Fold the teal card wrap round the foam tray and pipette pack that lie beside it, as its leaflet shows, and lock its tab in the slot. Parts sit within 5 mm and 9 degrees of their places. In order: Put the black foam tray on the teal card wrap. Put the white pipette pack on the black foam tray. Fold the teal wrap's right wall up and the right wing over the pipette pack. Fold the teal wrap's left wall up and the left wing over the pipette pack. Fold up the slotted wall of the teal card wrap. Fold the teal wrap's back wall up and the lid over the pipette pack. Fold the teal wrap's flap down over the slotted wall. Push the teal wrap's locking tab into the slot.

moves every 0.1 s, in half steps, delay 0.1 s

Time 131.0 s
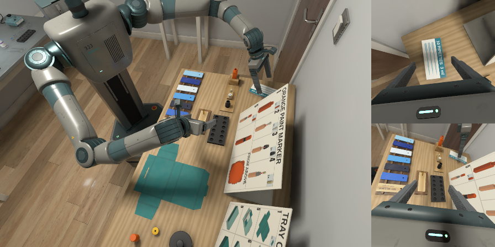C557 R503682368535574557591486461105e398658328 L585702432535591477445500417119e526640525

R593604532468488531503
R574594525469488529500
R551580517469488528496
R526552509476492519500
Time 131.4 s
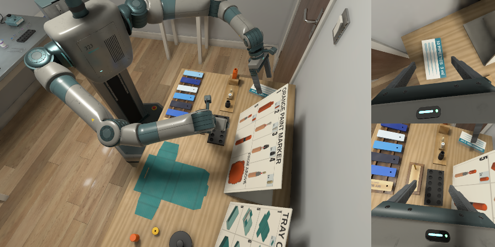C557 R516696372519586548595496469107e415651341 L585702432535591477445500417119e526640525

R509528503483496511500
hold
hold
hold
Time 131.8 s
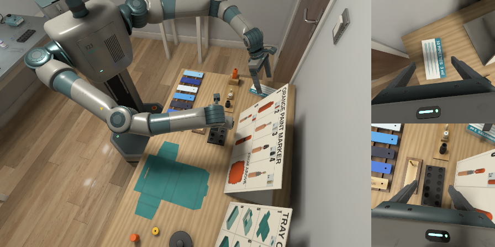C557 R518702373512591541596500472104e425646350 L585701432535591477445500417119e526640525

R499496502
hold
hold
hold
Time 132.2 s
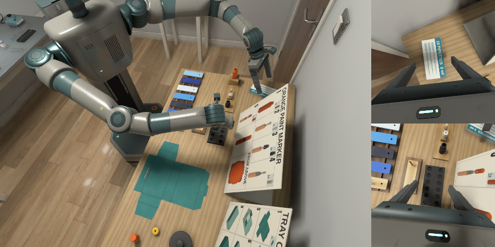C557 R519701373512591540596500472104e425645351 L585701432535591477445500417119e526640525

hold
hold
R493496502
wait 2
R494496500
hold
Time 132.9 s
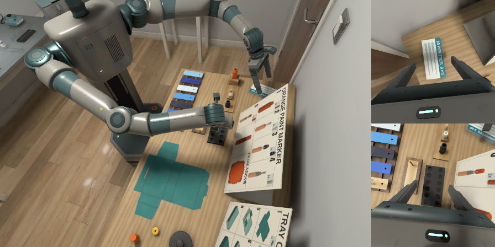C557 R518701373512591540596500472104e425646350 L585701432535591477445500417119e526640525

hold
hold
R504508508500498500488 L496518499500498500500
R511520512 L496540499
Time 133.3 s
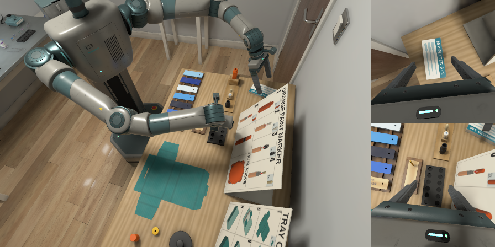C557 R518701373512591540596500472104e424646350 L585701432535591477445500417119e526640525

R512534515 L494560498
R508544509500498500500 L496564499
R501550504 L496552501
R496552501 L496532501
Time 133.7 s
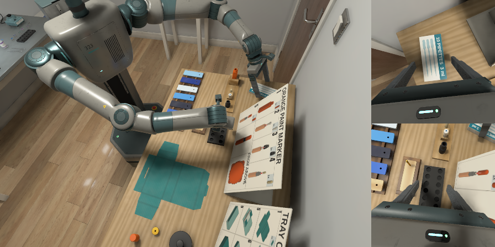C557 R520707375511591541596500473092e427646354 L585711431535591477445500416119e526642524

R496542501 L497516501
R495528502
hold
R496504501
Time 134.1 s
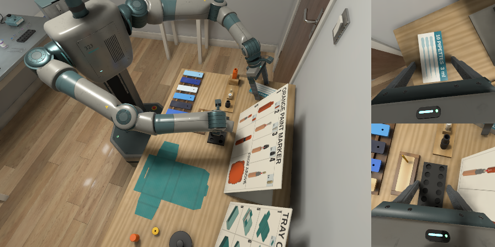C557 R520713375511591541596500473092e427649356 L585714431535591477445500416119e525644524

hold
R496500501500500500496 L496496499501500498481
hold
hold
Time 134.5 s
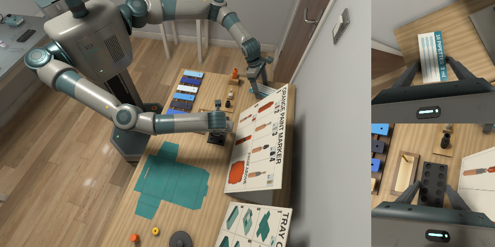C557 R520714375511591541596500473088e427650356 L585714431536591477445500416100e525644524

L497498501
hold
R496496501500500500489 L497498501500500500474
L497496501
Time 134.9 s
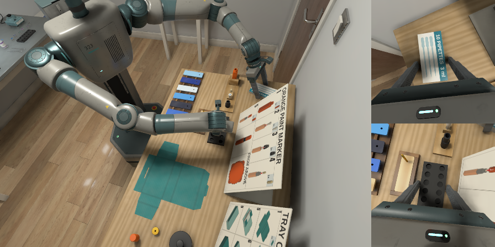C557 R520714375511591541596500473080e427650356 L585714431536591477445500416086e525644524

hold
hold
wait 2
R496470499 L496466501
R492442497501502498500 L493434502
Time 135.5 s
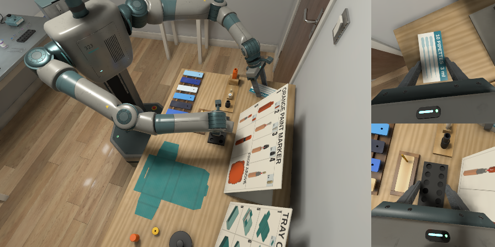C557 R520714375511591541596501473081e427650356 L585714431536591477445500416078e525644524

R479412487 L484394505498506499500
R460400474e470478445 L470372509500514500500e502450526
R436406457 L444366508500524500500
R418424442 L418374504500532500500
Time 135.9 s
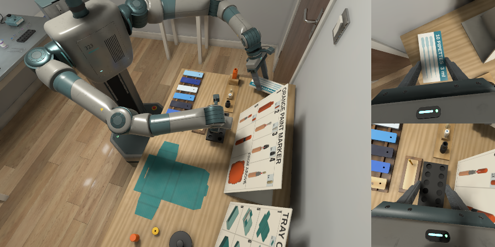C557 R516700372512591540596499472081e422646347 L581696432535590475441500420078e525637528

R403446431502502501500 L391398497499536502500
R396464426 L373420488501538503500
R391476423 L359444475501538503500
R391486423 L352462464502538501500
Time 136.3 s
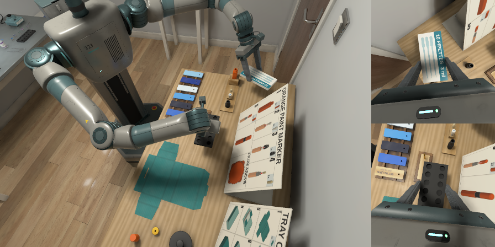C557 R501692361513591540596499471081e408648332 L563682431529590469426500433078e524632534

R390492420501500503500 L349478455500538500500
R392498421 L349486448499538502500
R392500419e406522447 L351494443499538502500e513508462
R392506421499502502500e405520451 L353500437501538503500e521512446
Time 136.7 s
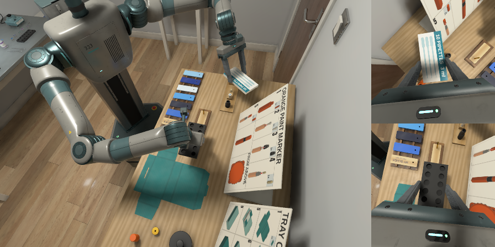C557 R486692350513590541596500471081e396650324 L543679425524590464415501447078e524632534

R392510419 L355504429501540503500e524516430
R392512419 L356508425501540503500e525520414
R394516419 L360510422499538502500
R396520422502500501500 L362512421500538500500
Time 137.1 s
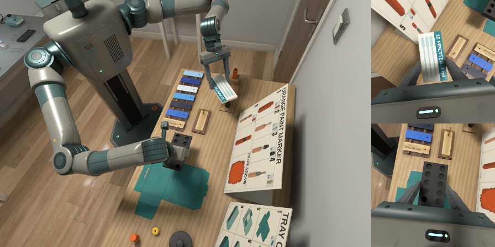C557 R469693337513591540595500470081e380653316 L521680414515591461406501466078e527634524

R398528421 L365514418500538500500
R402536422500502500500 L367514412500538500500
R419544434500502500500 L370516409500538500500
R441544450 L373518408499538502500e502534363
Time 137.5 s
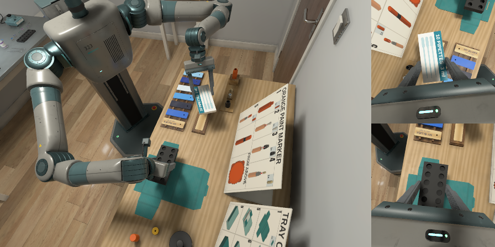C557 R454698324513590541595500470081e364655311 L500682401507591459401501486078e530639506

R465534471 L376520405499538502500e495526359
L381522402497538501500
L384524399498538499500
L391524399498538499500
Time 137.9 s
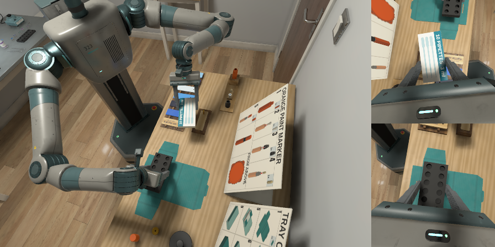C557 R448703319513590541595500469081e357657310 L481686385497591458400500507078e530643484

L408522409500538500500
L429520423500534500500
L455514451497526501500
L477506475
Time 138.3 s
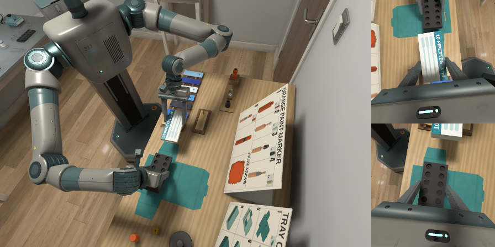C557 R448704319513590540595500469081e357657310 L466690371489591460404500527078e526647464

L492500493497506501500
hold
hold
hold
hold
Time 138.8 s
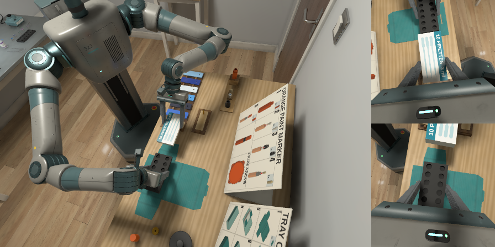C557 R448704319513590540595500469081e357657310 L465690369487591460405500531078e524648461

hold
R501498503 L499500504
hold
R501498503
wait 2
R497516501
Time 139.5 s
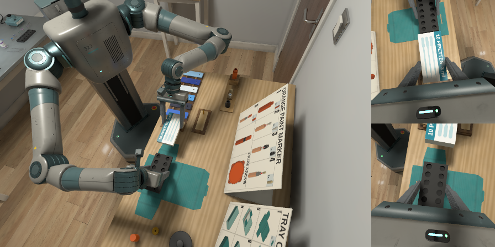C557 R448704319513590540595500469081e357657310 L465691369487591460405500531078e524648461

R496532501
R492548497
R493550496
R495540496
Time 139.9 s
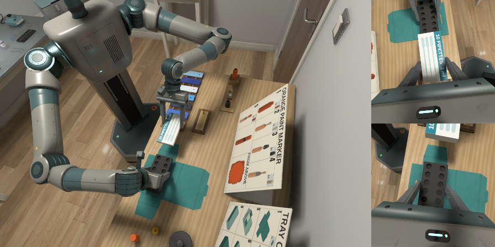C557 R448709319513590541595500469081e357659311 L465691369487591460405500531078e524649461

R496528501 L499498502
hold
R499504502500500500522
R499500502
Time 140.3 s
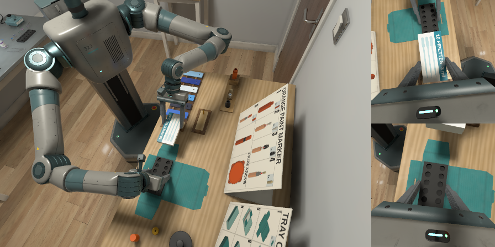C557 R447713318513590541595500469096e356661311 L465691369487591460405500531078e524648461

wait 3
L499498502
hold
hold
R499474502 L491502478
R498450499497500501504 L483508452
